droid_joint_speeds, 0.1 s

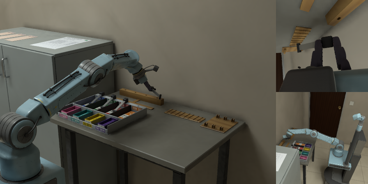R joints 1 67 23 33 -67 71 -133, 856 -4 112, 45 -31 -84, 70 70 11, 20. Torso joints 445. Base. Camera -616 -1133 724, 73 60 -32, 63 -78 -1

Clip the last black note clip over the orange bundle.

[0.20, -0.10, 0.28, 0.01, 0.38, 0.25, -0.07, 1.00, 0.000, 0.000, 0.000, 0.00]
